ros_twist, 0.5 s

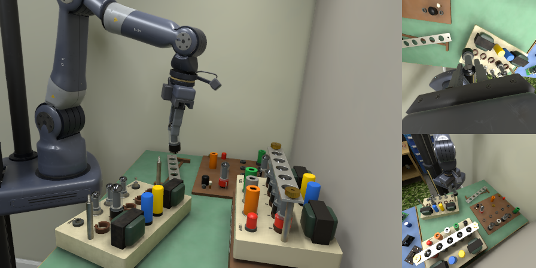R 322 -284 1036, -10 9 -99, -17 -98 -7, 27. Base. Camera 33 -991 1255, 44 85 -29, 89 -44 7

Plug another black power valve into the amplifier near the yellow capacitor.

twist: {linear: {x: -0.169, y: -0.047, z: -0.120}, angular: {x: -0.01, y: 0.22, z: -1.04}}
gripper: {position: 0.001}
cmd_vel: {linear: {x: 0.000, y: 0.000}, angular: {z: 0.000}}
